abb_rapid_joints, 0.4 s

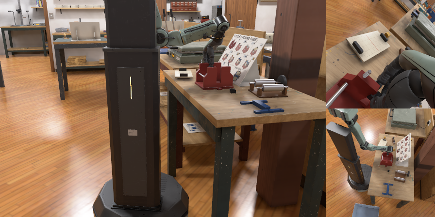R joints 81 10 98 34 -110 -93, 238 -391 989, -7 -8 -99, 92 38 -9, 17, tips 20 37 150, 28 74 151, 5 71 150, -16 84 145. Torso joints 839. Base. Camera -1507 -285 1300, 94 9 -32, 10 -100 0
MoveAbsJ [81.3,10.0,98.1,33.8,-110.5,-93.5], vmax, fine, tool0;
g_MoveTo 16.7;
Set_thumb [19.7,36.6,150.2];
Set_index [27.8,73.5,151.5];
Set_middle [4.7,71.3,149.9];
Set_ring [-16.1,83.9,145.5];
Set_torso [838.8];
Set_base [0.0,0.0,0.0];

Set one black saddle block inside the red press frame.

MoveAbsJ [81.2,9.0,91.7,32.5,-104.1,-97.8], vmax, fine, tool0;
g_MoveTo 1.7;
Set_thumb [19.4,54.0,145.3];
Set_index [27.3,64.3,148.8];
Set_middle [5.4,62.9,146.1];
Set_ring [-16.1,83.3,145.5];
